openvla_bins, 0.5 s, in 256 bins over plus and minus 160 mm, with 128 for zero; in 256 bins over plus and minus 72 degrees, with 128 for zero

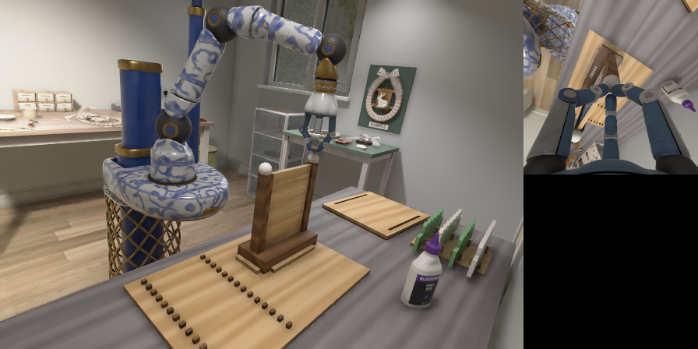R 147 -76 831, -11 94 32, 72 29 -63, 6, tips 0 -12 145, 9 5 144, -9 5 144. Base. Camera 1277, 11 -94 -31

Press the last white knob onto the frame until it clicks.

127 136 131 128 128 128 9 128 126 131 131 130 131 125 130 131 128 128 128
